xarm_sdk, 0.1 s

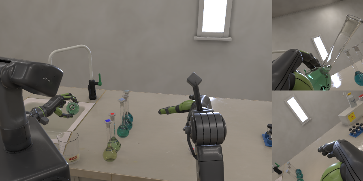R 433 -109 1282, -6 94 -34, 100 7 3, 96, tips 15 -12 123, 21 106 124, 4 106 125, -13 107 122, -28 104 102. L 334 493 1052, 82 11 -57, -51 -30 -80, 51, tips 15 -14 124, 24 -79 126, 7 -82 125, -10 -43 56, -22 -42 51. Camera -63 -669 1641, 50 78 -39, 84 -54 -1
right.set_servo_cartesian([433.2, -109.5, 1281.7, 175.6, -70.3, 98.0])
right.set_gripper_position(850)
right.move_thumb(14.9, -12.0, 123.1)
right.move_index(21.1, 105.6, 124.2)
right.move_middle(3.9, 106.3, 125.3)
right.move_ring(-12.6, 106.7, 121.6)
right.move_little(-28.2, 104.3, 102.2)
left.set_servo_cartesian([333.9, 492.5, 1052.1, -125.2, -10.9, -74.6])
left.set_gripper_position(454)
left.move_thumb(14.8, -14.1, 124.4)
left.move_index(23.9, -79.2, 125.5)
left.move_middle(6.6, -81.8, 125.2)
left.move_ring(-9.7, -43.0, 55.7)
left.move_little(-22.0, -41.7, 51.0)

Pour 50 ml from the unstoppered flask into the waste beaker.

right.set_servo_cartesian([433.2, -109.5, 1281.6, 175.6, -70.3, 98.0])
left.set_servo_cartesian([314.8, 483.1, 1021.3, -123.7, -5.8, -77.3])
left.set_gripper_position(322)
left.move_thumb(16.4, -36.9, 120.2)
left.move_index(22.7, -68.3, 124.3)
left.move_middle(6.4, -70.5, 123.1)
left.move_ring(-9.8, -43.2, 55.6)
left.move_little(-21.7, -41.7, 50.9)
